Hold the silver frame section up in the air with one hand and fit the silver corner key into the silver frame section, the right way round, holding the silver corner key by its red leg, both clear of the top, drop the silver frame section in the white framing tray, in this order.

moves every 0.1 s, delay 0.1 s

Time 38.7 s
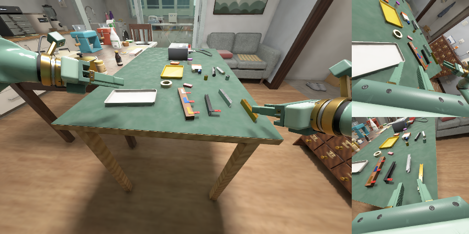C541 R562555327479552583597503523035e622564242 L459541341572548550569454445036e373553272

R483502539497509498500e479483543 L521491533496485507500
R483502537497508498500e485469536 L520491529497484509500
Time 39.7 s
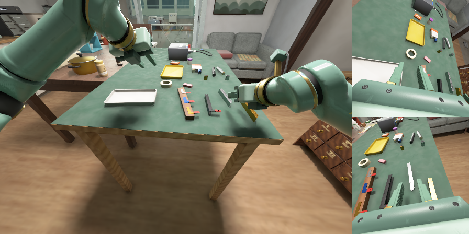C541 R554557345493556582600500509035e613550260 L477535366516569570598483494036e408528302

L515492516499486510500e539463506
L513493513499487509500e538468503
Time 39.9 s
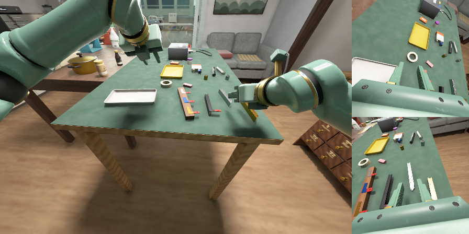C541 R554557345493556582600500509035e613550260 L480533370503571570599491504036e416520303

L510494510499490508500e532474500
L507495506500493505500e523482499
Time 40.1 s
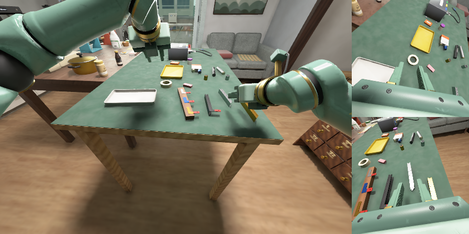C541 R554557345493556582600500509035e613550260 L482533372493572570599497512036e423515303

L505496503500496503500e515490499
Le507494499
